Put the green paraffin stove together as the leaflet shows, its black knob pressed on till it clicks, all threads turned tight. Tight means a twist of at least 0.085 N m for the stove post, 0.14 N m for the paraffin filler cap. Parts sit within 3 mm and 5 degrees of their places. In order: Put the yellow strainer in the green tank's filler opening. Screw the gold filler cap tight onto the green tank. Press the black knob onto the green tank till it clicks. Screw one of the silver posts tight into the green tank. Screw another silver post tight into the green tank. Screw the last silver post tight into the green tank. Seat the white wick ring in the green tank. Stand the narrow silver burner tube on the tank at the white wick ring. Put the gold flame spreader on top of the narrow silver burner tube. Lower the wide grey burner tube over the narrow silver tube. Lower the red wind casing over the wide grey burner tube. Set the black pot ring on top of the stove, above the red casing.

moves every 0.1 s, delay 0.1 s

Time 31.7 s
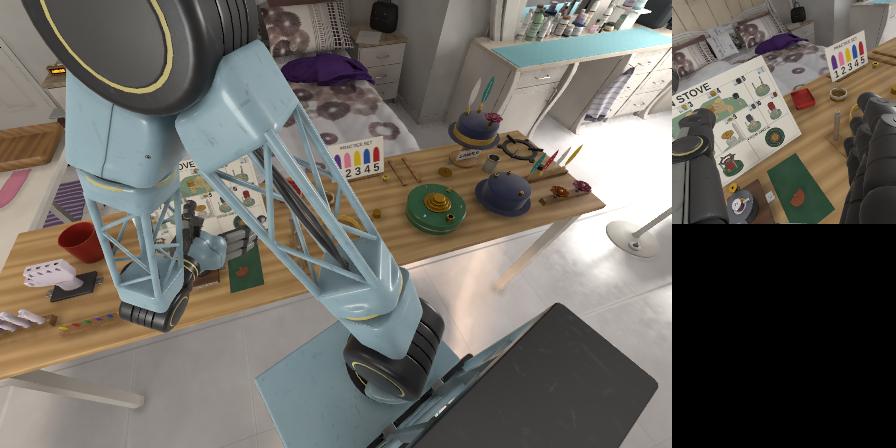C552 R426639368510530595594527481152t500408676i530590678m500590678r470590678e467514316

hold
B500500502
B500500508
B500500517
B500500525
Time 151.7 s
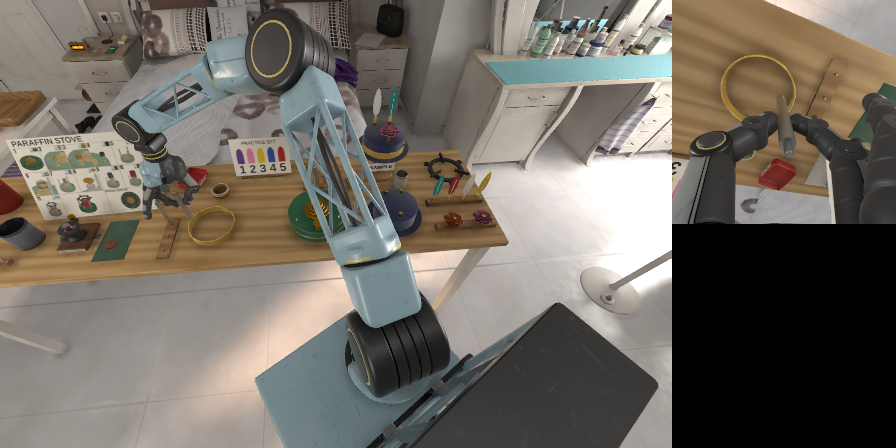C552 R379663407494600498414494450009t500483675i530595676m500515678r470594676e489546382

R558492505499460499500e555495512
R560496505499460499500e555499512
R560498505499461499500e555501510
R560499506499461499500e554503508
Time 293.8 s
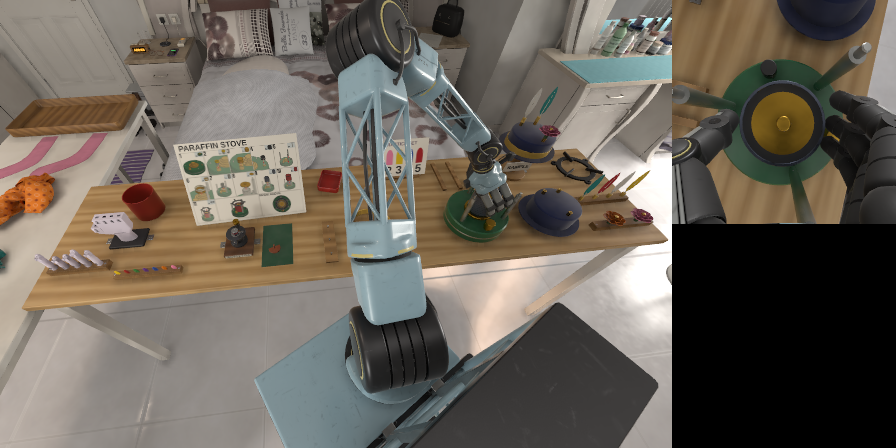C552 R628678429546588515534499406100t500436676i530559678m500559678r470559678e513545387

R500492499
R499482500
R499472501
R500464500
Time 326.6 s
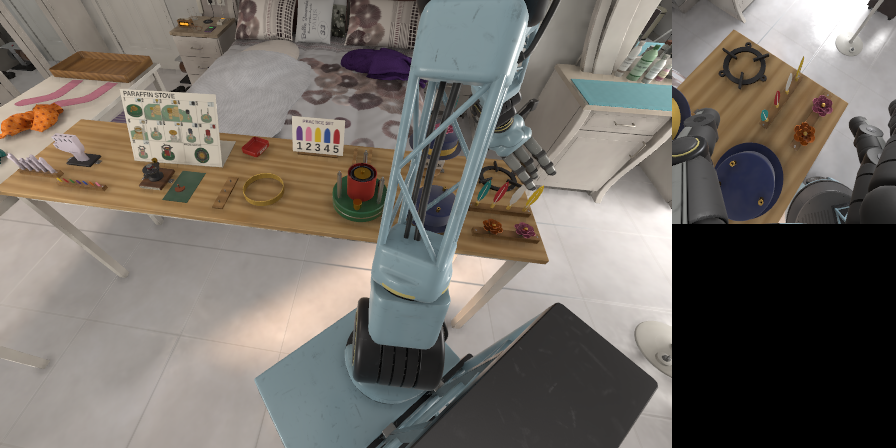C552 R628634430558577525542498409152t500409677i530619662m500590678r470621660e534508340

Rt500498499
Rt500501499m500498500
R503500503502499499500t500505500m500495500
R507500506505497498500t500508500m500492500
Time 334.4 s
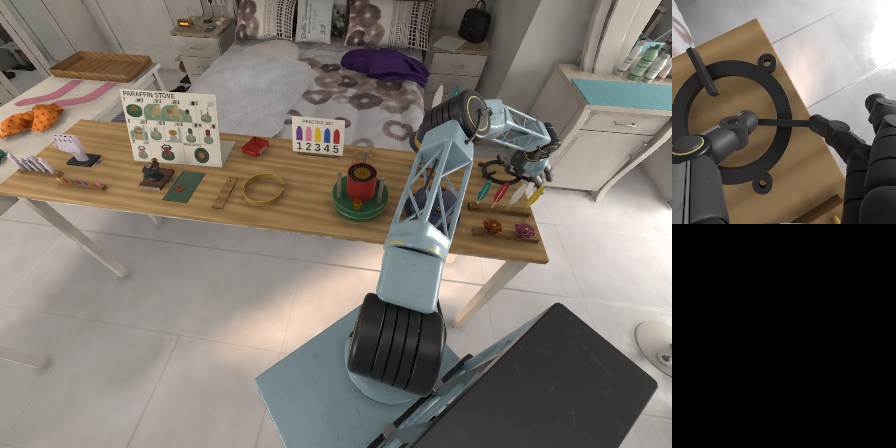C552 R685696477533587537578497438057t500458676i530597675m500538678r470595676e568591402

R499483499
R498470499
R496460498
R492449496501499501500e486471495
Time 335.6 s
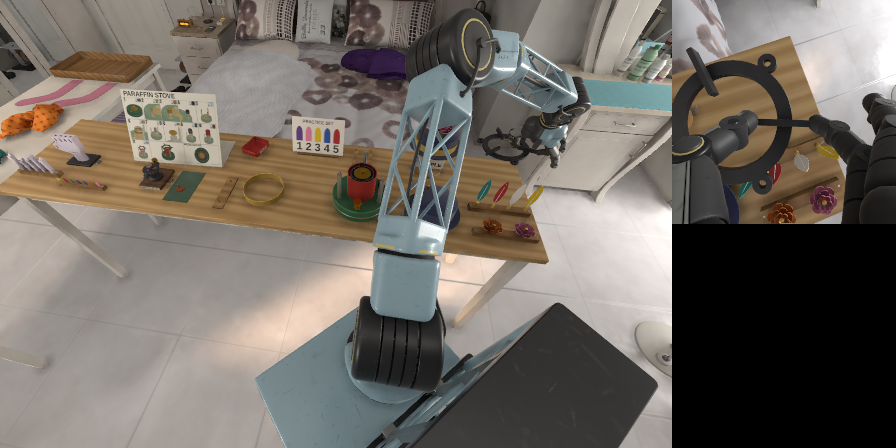C552 R660651460525586544588499453057t500458676i530595676m500538678r470594676e545546386

R447489464500487503500
R445492465500487503500e479461466
R443495469500487503500e479465467
R440497475500487503500e480468467
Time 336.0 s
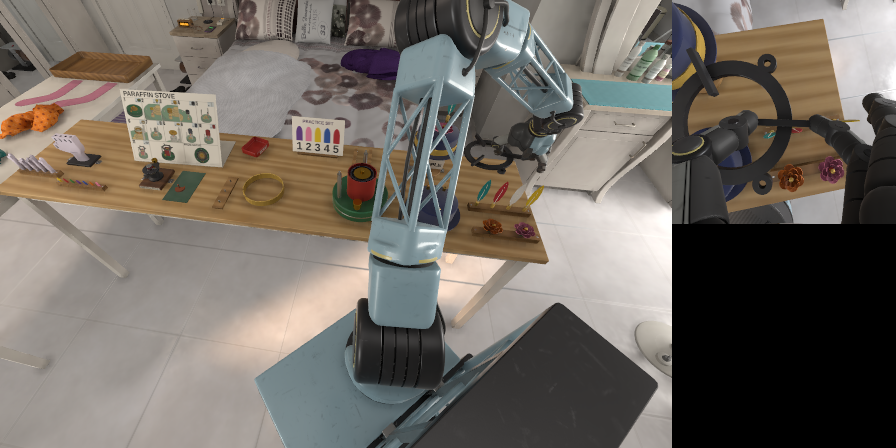C552 R638647446515586548595500470057t500458676i530595676m500538678r470594676e536529372

R440497478499487503500e481470467
R438498481499487503500
R436499485500487503500
R436499488500488503500
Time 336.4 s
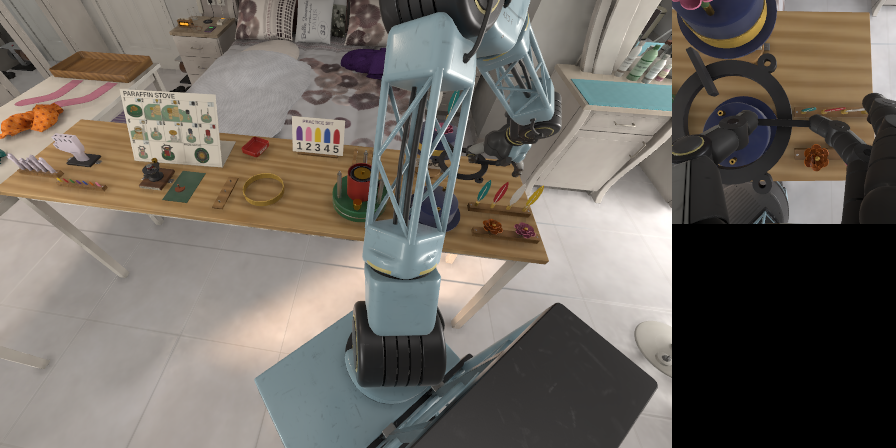C552 R613647437506586550599501487057t500458676i530595676m500538678r470594676e529517357

R436499490499488503500
R436499497499488503500
R437499504499488503500
R439499512500488503500e482495489
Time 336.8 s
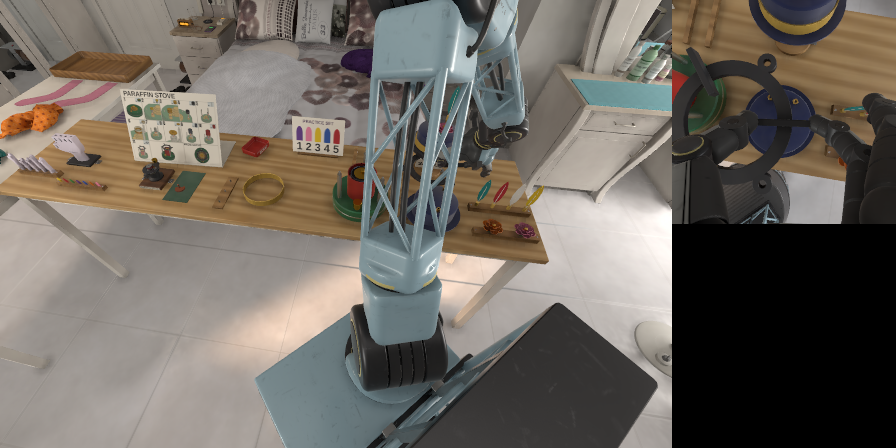C552 R587647436496587550600502503057t500458676i530595676m500538678r470594676e522510346

R440499518500488503500e481499496
R441499524500489502500e483501500
R444499528499490502500e485502503
R446500529499491502500
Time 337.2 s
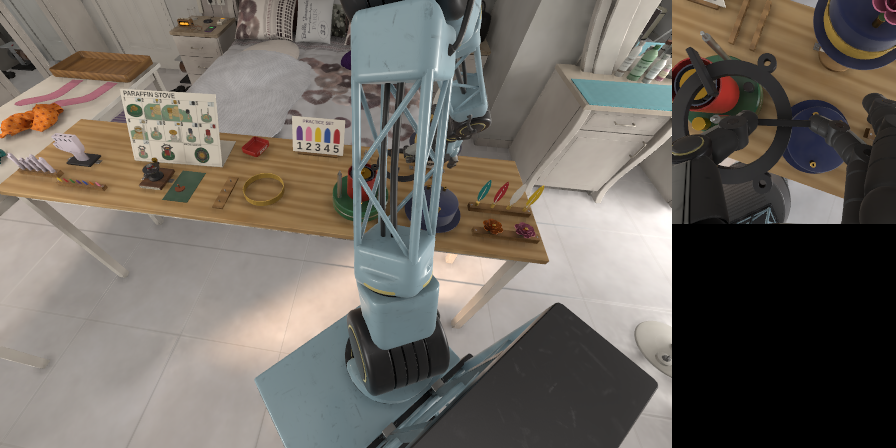C552 R562647444488587548598503519057t500458676i530595676m500538678r470594676e514510345

R449503529500491503500
R456506526500493502500
R465509521500494502500
R474510516500496502500
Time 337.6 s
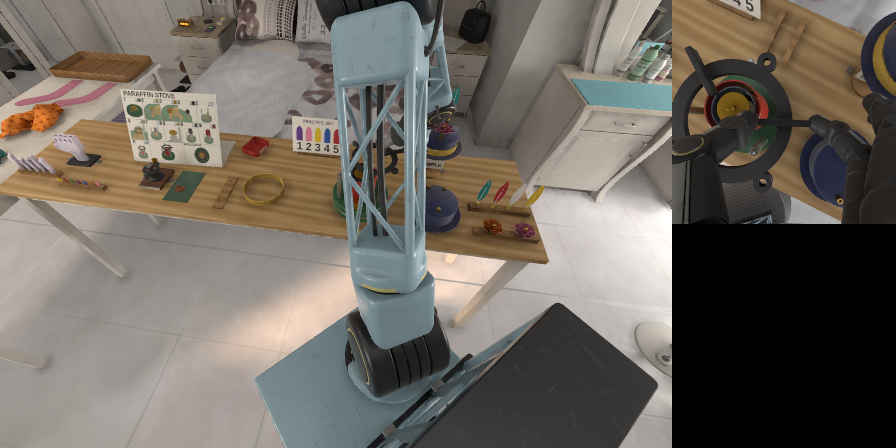C552 R542650455482587545595504530057t500458676i530595676m500538678r470594676e509513349

R483510509500497502500
R491508505
R496505502
R499502500
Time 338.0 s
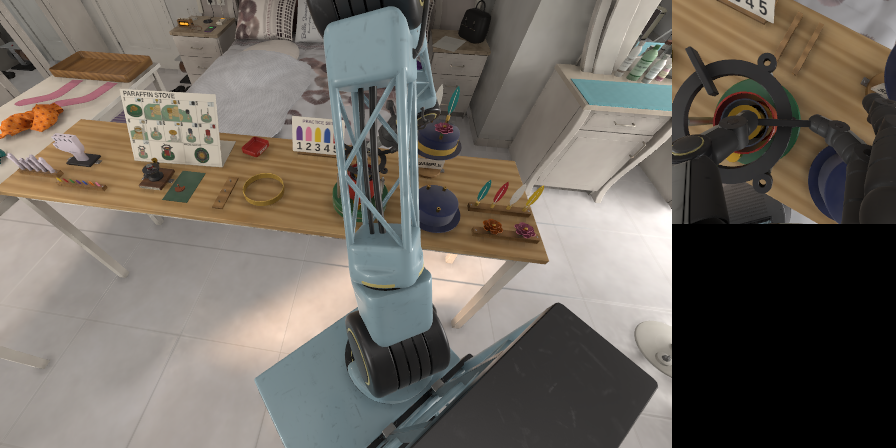C552 R537654458480587545595505532057t500458676i530595676m500538678r470594676e507516353

hold
hold
hold
R500501498
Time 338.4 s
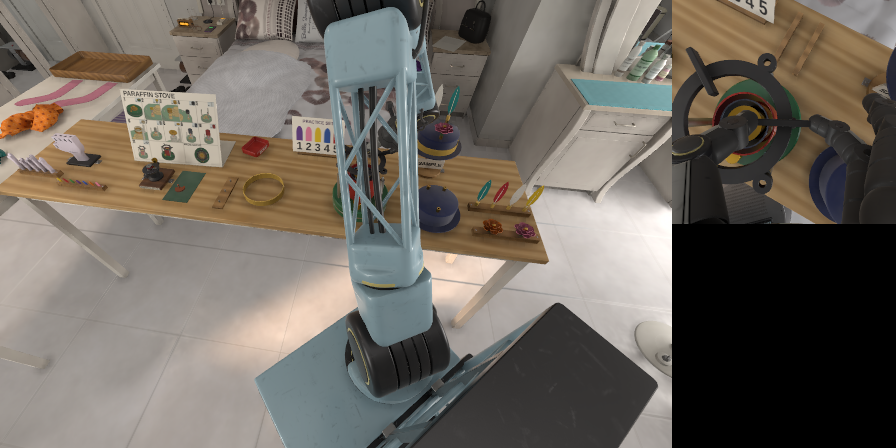C552 R537654458480587545595505532057t500458676i530595676m500538678r470594676e507516353

R499503496500499502500
R500506495
R501507496
R501508498
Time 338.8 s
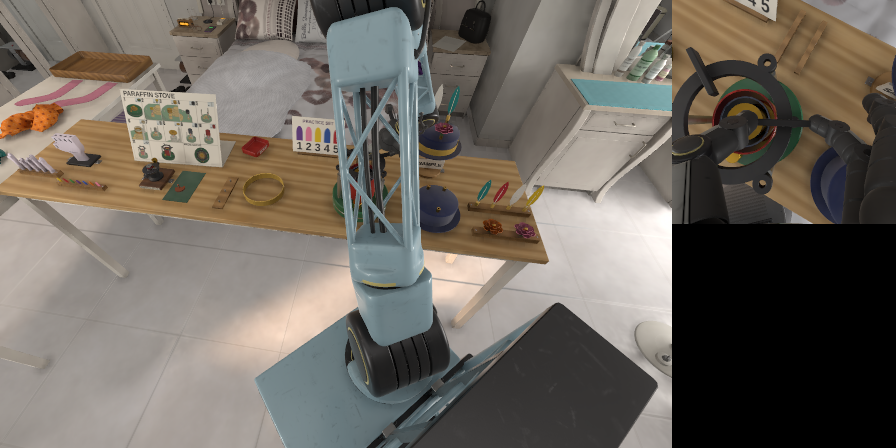C552 R537657457479587545594505533057t500458676i530595676m500538678r470594676e508516354

R499508499
R499507499
R500507499
R500505499
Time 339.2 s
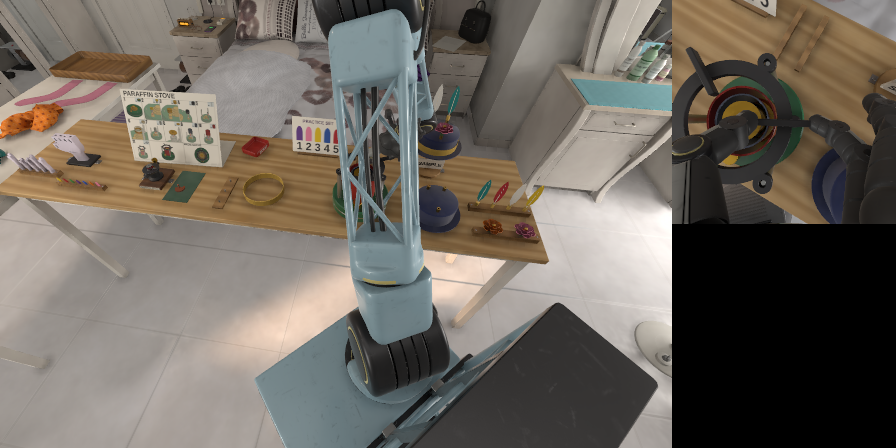C552 R537661457479587545594505533057t500458676i530595676m500538678r470594676e509518357

R500503499
R500500499
hold
hold
R500500500500500500500t500517496m500474493
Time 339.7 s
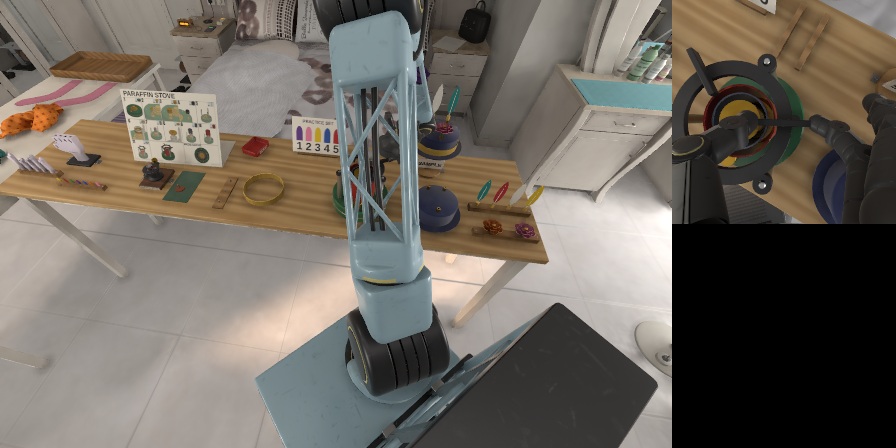C552 R537662456479587545594505533057t500458676i530595676m500538678r470594676e509518357

Rt500501500m500499500
Rt500499500m500501500
hold
Rt500499500
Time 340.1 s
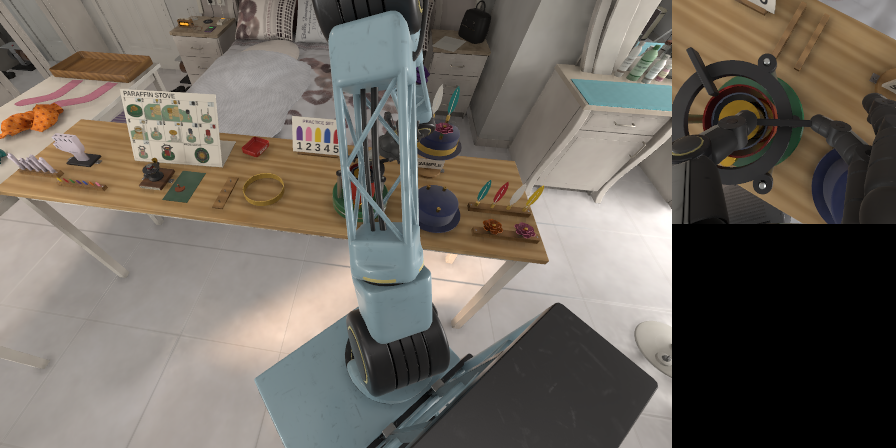C552 R537662457480587545594505533062t500456676i530595676m500541678r470594676e509518358

Rt500499500m500499500
Rt500495500i500502499m500504500r500502499
Rt500492500i500515492m500508500r500515492
Ri500520489m500508500r500520489
Rt500497500i500520488m500504500r500517490
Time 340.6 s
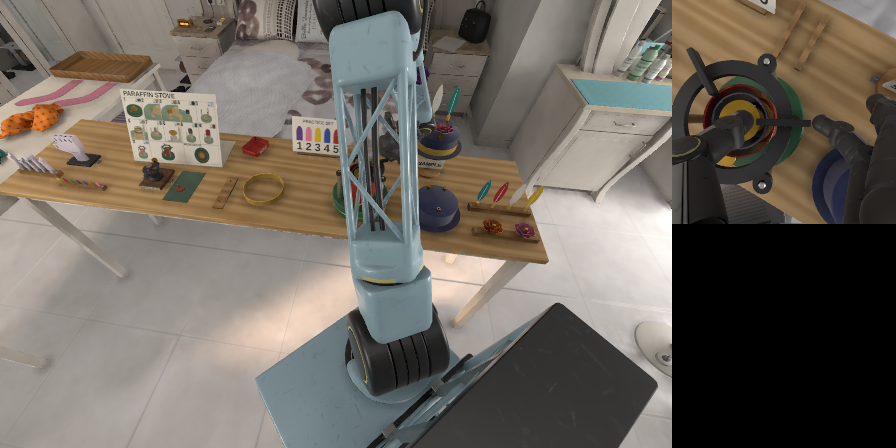C552 R537662457479587545594505533074t500450676i530607670m500547678r470606671e509518358

Ri500516489r500514490
Rt500501500i500511491r500512491
R500497500
R500493500r500506495
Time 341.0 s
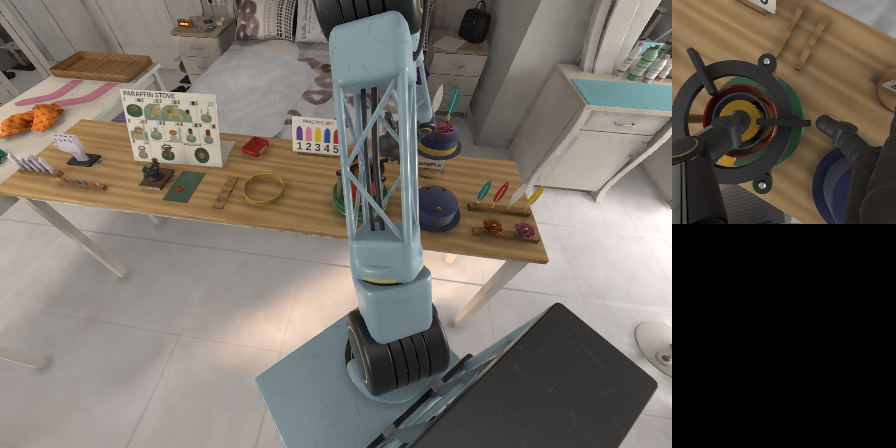C552 R537662456479587545594505533076t500449676i530623659m500548678r470622659e509518357

R500484500i500502498e496494491
R500472499e496490483
R499461500r500501499e497486475
R500453500e499484471
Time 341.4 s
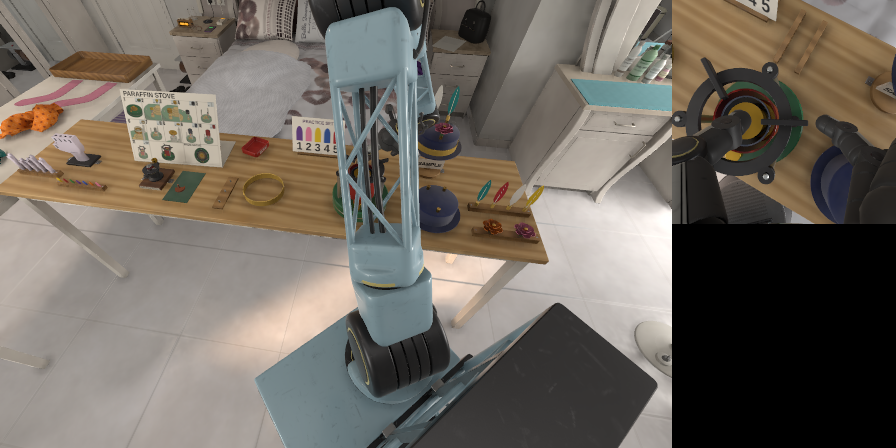C552 R537651456479587545594505533075t500449676i530624657m500548678r470624657e508514351

R500451500e499485470
R500452501e500486472
R500459500e501489477
R500469501e501492483
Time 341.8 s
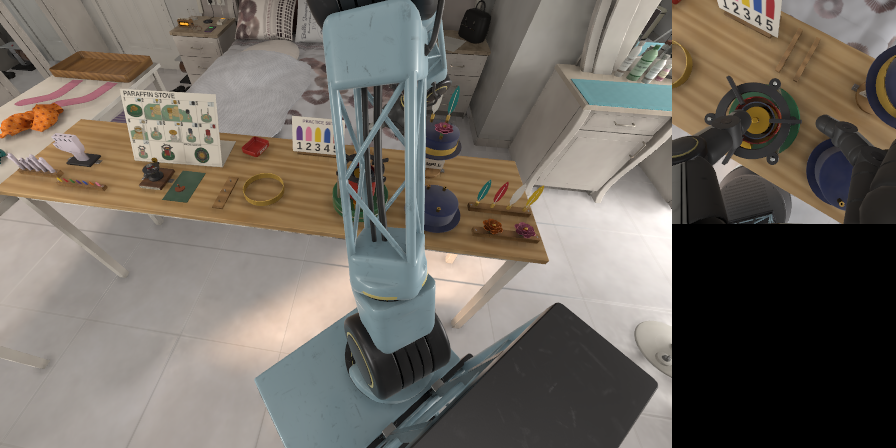C552 R537632457480587545594505533075t500449676i530624657m500548678r470624657e508508339

R500482500e501496490
R500492501e500499497
hold
hold
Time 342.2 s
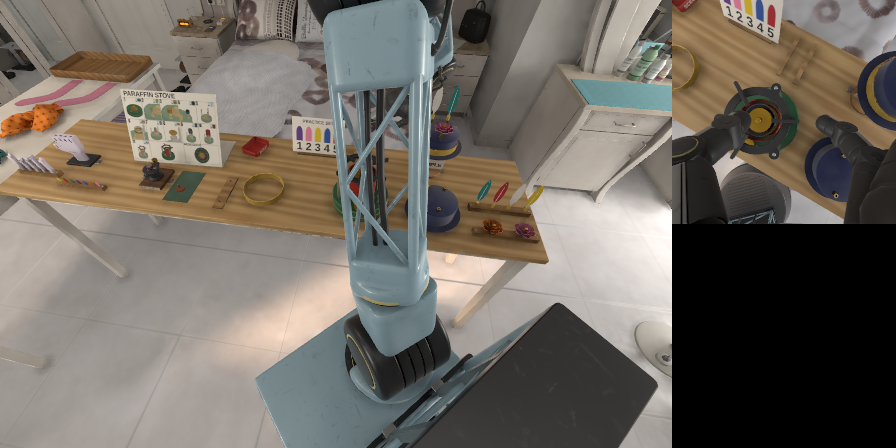C552 R537627457479587545594505533075t500449676i530624657m500548678r470624657e508507336

hold
hold
hold
hold
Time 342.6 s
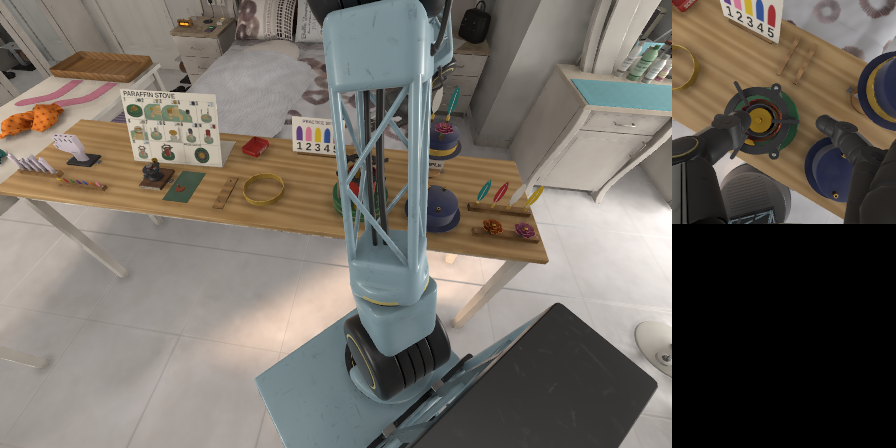C552 R537627457479587545594505533075t500449676i530624657m500548678r470624657e508507336

hold
hold
hold
hold
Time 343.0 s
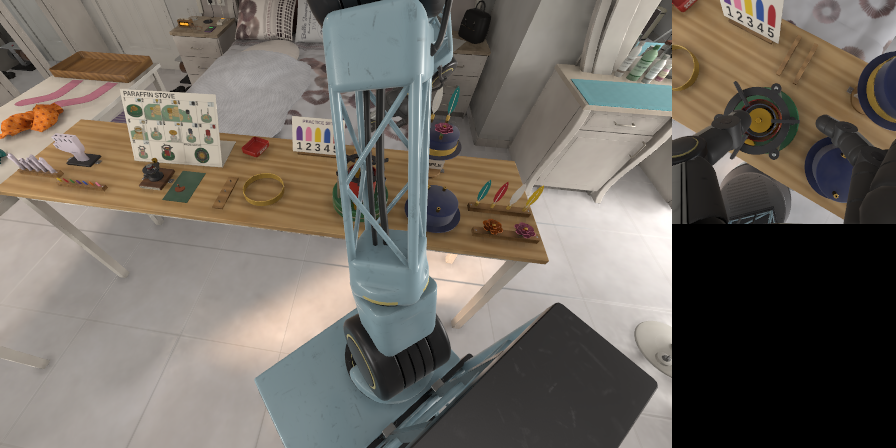C552 R537627457479587545594505533075t500449676i530624657m500548678r470624657e508507336

done
